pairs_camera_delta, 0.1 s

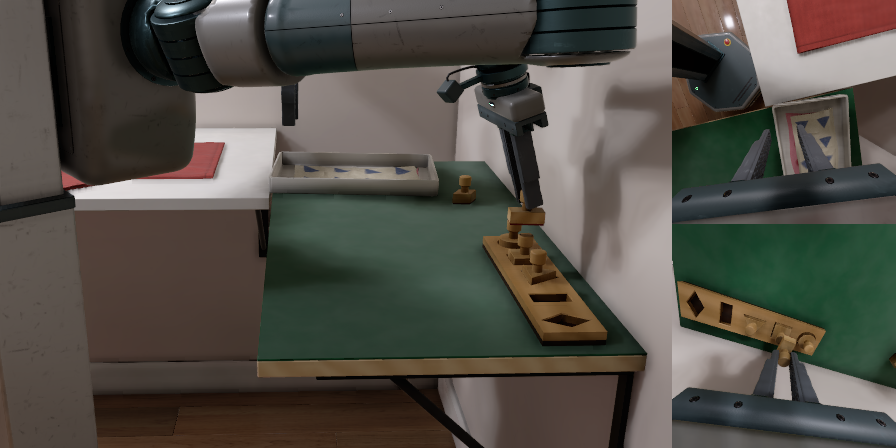R 282 -41 1180, 28 88 39, -23 -33 91, 20. L -87 -206 1536, -1 94 34, 4 -34 94, 48. Base. Camera 466, 1 -94 -33

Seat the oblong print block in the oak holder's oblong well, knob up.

R: position x=+3 y=+23 z=-65 rotation rx=-0.4 ry=-3.8 rz=-1.3 grip=-20 | L: position x=+0 y=+0 z=+0 rotation rx=+0.1 ry=+0.0 rz=+0.0 | base forward=+0 left=+0 turn_left=+0.0
